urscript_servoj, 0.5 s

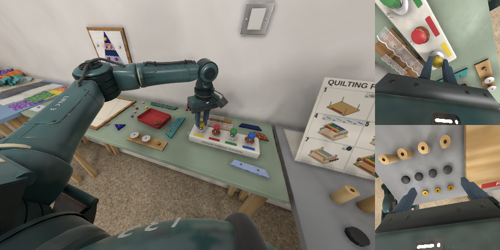R joints 25 115 -22 112 112 -86 11, 314 -475 141, 0 0 -100, 0 -100 0, 110. L joints 99 28 -95 84 98 -90 -80, 514 120 81, 0 0 -100, -70 71 0, 24. Torso joints 248. Base. Head 21 40. Camera 109 30 407, 72 27 -64, 35 -94 0
servoj([0.4288, 1.9998, -0.3827, 1.9493, 1.9611, -1.5019, 0.1939]) # right
rq_move(0) # right
servoj([1.7262, 0.4905, -1.6568, 1.4712, 1.7128, -1.5731, -1.3906]) # left
rq_move(199) # left
set_torso([0.248])
set_base([0.000, 0.000, 0.0000])
set_head([0.3594, 0.6896])

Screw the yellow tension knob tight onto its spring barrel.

servoj([1.7235, 0.4967, -1.6523, 1.4767, 1.7118, -1.5677, -1.4179]) # left
rq_move(172) # left
set_base([0.000, 0.000, 0.0001])
